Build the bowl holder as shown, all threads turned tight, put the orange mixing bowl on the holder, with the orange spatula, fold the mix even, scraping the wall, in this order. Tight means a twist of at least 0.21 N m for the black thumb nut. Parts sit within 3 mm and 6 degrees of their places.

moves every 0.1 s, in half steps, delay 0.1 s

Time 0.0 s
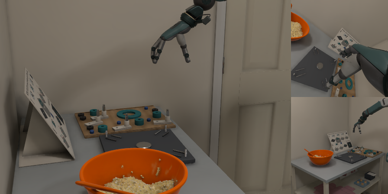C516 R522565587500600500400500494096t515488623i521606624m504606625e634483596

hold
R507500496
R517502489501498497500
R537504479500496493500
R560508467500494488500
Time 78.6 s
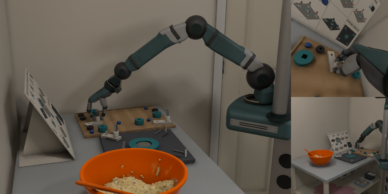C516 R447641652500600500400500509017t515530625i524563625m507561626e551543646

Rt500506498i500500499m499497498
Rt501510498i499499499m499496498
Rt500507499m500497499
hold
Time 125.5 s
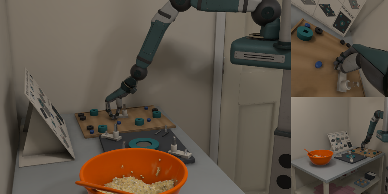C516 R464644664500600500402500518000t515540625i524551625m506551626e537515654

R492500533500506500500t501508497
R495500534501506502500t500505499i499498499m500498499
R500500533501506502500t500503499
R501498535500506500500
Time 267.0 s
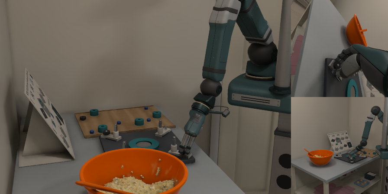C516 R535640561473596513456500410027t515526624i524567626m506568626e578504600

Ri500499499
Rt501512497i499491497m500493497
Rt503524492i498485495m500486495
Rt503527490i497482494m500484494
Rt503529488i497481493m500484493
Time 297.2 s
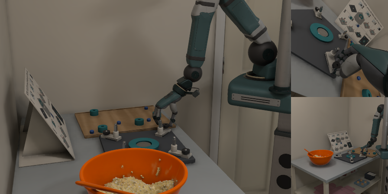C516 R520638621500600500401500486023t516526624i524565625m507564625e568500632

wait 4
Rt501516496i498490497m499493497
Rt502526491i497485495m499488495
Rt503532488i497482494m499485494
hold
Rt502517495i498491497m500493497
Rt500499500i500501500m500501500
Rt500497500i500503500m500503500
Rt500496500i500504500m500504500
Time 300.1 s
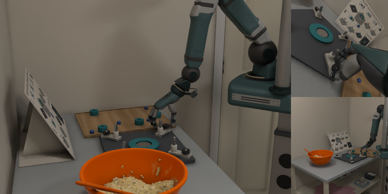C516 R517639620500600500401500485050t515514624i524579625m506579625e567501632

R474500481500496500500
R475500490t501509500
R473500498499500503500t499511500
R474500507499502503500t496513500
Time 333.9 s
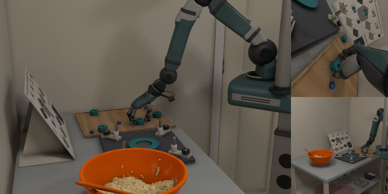C516 R493643648491595528405500469036t515521624i524571625m507572625e557510644

Rt500502500i500501500m500498500
Rt501507499i499500500m500497499
Rt501506500i500501500
Rt500504500i500499500
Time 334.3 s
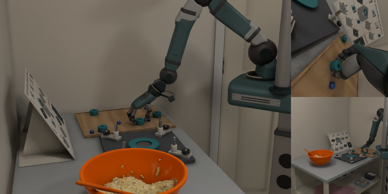C516 R493643648491595528405500469035t515521624i523571625m506571625e557510644

Ri500498500m500497500
hold
Rt500504499i500497499
R499496498500498500500t500505499m500496499
R499484494
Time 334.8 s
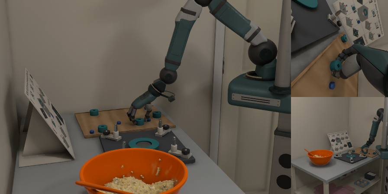C516 R493643648491595528405500469034t515521624i524570625m506571626e557510644

R495464489500498500500i500498500
R491444482500496500500
R489432474500494500500t500506499
R485430465500492500500
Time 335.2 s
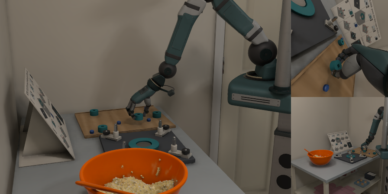C516 R492635645490595528406500466034t515521624i524570625m506570625e561505642

R479438454500490500500
R470452441500488500500
R465470425500484500500
R458484411500482500500i499497500
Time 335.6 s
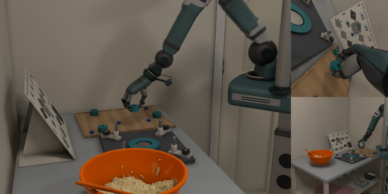C516 R487623635488595527409500459034t515521624i524570625m506570625e568499638

R455494401500480500500
R453498395500480500500t500507499m500496499
R455498398500482500500i500497499
R459500408498486501500
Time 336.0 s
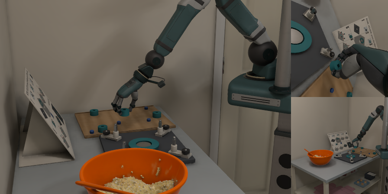C516 R476622612484595526416501445033t515521624i524570626m506570625e564504629

R469500428498490501500
R481500451498492501500
R491498470
hold
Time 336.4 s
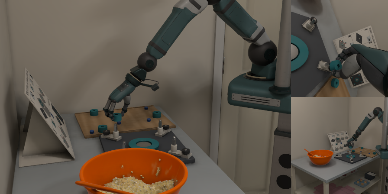C516 R471622602482595524419500441033t515521624i524570625m506570625e561507625

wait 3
R500500500
hold
hold
R497508499
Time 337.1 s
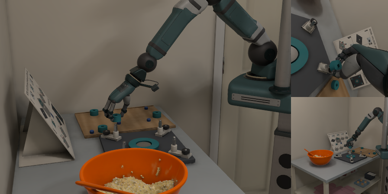C516 R471622601482595524420500441033t515521624i524570625m506570625e561507624

R496516498
R496520498
R499520498
R500518500
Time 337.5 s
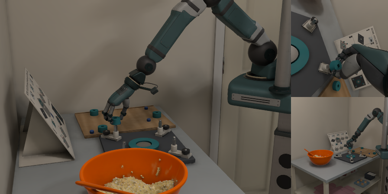C516 R470626600482595524420500441033t515521624i524570625m506570625e559510623

R500516500
hold
hold
hold
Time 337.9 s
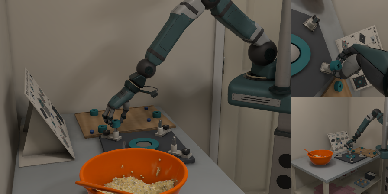C516 R470627600482595524420500441033t515521624i524570625m506570625e558511623

hold
hold
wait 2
R499502503493508497500
R498502504489518493500
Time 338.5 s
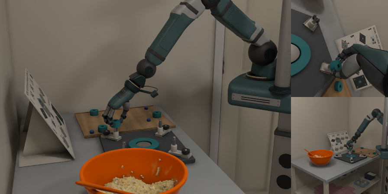C516 R470627600482595524420500441033t515521624i524570625m506570625e558511623

R498502504485522491500
R498502501483524492500
R498502501484524493500
R499502503484524493500
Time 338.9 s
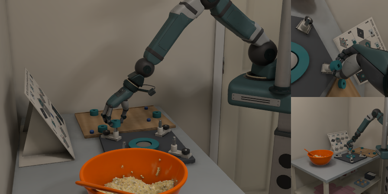C516 R470628601490598516412499453033t514522624i524569625m506570625e557511624

R499502503484524493500
R499502503484524493500
R499504503482524494500
R499504503483524496500
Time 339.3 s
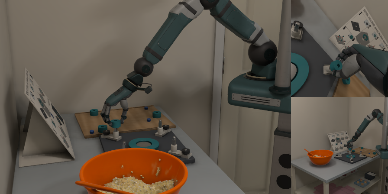C516 R470628601497600506405499469033t514522624i524569625m506570625e557511625

R499504503483524496500
R499504503483524496500
R499504503482524497500
R499504503483524499500t503507499
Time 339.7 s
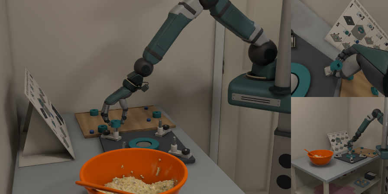C516 R470628601500600494401499486033t514522624i524569625m506570625e557512625

R501504502483524499500
R501504502483522499500
R501504502486520500500
R500506500488516500500
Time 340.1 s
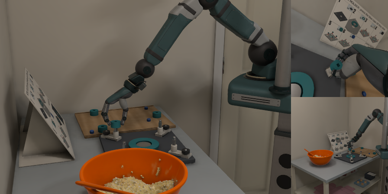C516 R470628601499598481400499503033t515522624i524569625m506569625e557512626

R500512500493508500500
R499518498
R501522497
R502522499t500505499i499498499m500497499
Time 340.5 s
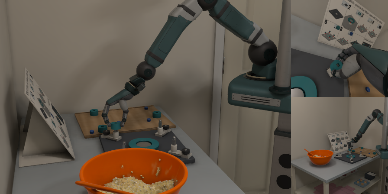C516 R470631601497597476401500510033t515522624i524569625m506569625e556513626

R500514500t500502500i500499500m500499500
Rt500499500i500501500m500501500
Rt500497500i500503500m500504500
Rt500495500i500505500m500505500
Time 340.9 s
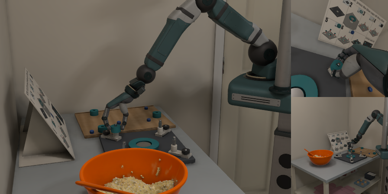C516 R470633601497597476400500510034t515521624i524570625m506570625e554514626

Rt500491500i500510500m500510500
Rt500494500i500508500m500508500
Rt500497500i500505500m500505500
Rm500501500
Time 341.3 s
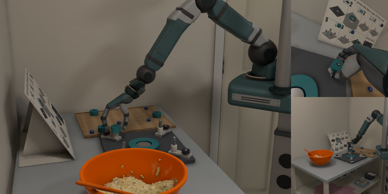C516 R470633601497597476400500510050t515513624i524579625m506579625e554514626

hold
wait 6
R500480500
R499462506500502500500
R489460531500506500500
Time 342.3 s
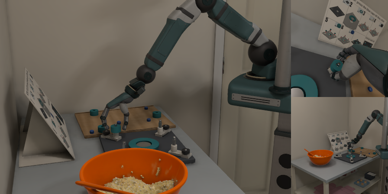C516 R470632601497597476400500510052t515513624i524580625m506580625e555514626

R478474563502510499500
R467486587502514499500
R462496602502516499500
R461500607504516500500
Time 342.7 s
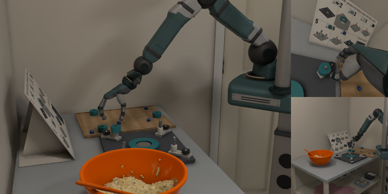C516 R466626612496597477401500517052t515513624i524580625m506580625e556511631

R460500610504514500500
R460500610504514500500
R460500610503516501500
R460498610503516501500
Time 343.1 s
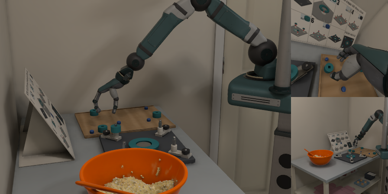C516 R457626634495598480404500527052t515513624i524580625m506580625e553514640

R460500610503514501500
R460500610504512500500
R460500610503512498500
R460500610503512498500
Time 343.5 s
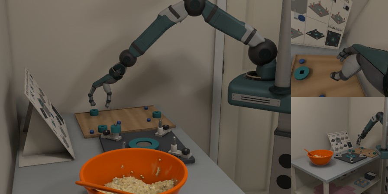C516 R449626656493598482407500537052t515513624i524580625m506580625e549520649

R463502606503512501500
R471514589503510501500
R478528566503506501500
R487538536
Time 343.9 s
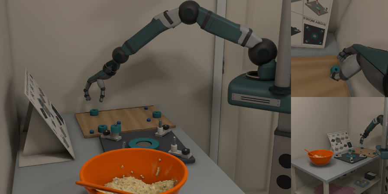C516 R441627677493599484410501544052t515513624i524580625m506580625e545530658

R496536517501502502500
R500522504
hold
hold
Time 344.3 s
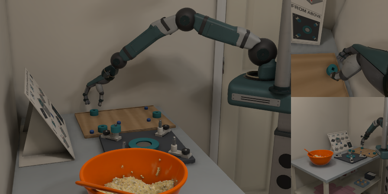C516 R439634681492599485411500546052t515513624i524580625m506580625e543536660

hold
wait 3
R500510500
R502522499
R502534499
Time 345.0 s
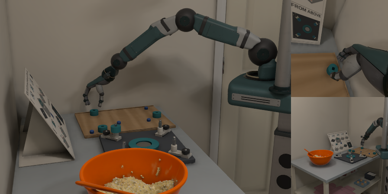C516 R439635681492599485411500546052t515513624i524580625m506580625e543536660

R502538499
R502534499
R500524500
R500512500
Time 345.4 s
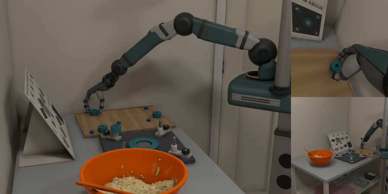C516 R439642681492599485411500546052t515513624i524580625m506580625e541541660

hold
hold
Rt500505500i500495500m500495500
hold
Rt500505500i500495500m500495500
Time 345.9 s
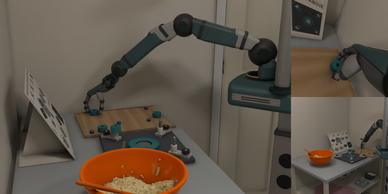C516 R439643681492599485411500546048t515515624i524578625m506578625e541542661

Rt500504500i500495500m500495500
Rt500504500i500496500m500495500
Rt500504500i500496500m500495500
Rt500504500i500496500m500495500
